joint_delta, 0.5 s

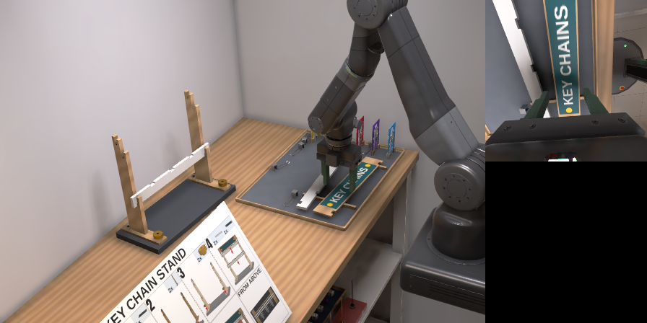R joints 11 40 107 0 32 83, 435 -139 55, 1 0 -100, -100 6 -1, 68. Torso joints 489. Base. Camera -242 1352 1107, 47 -72 -51, -86 -51 -8

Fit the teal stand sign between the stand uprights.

R497502499500499503500
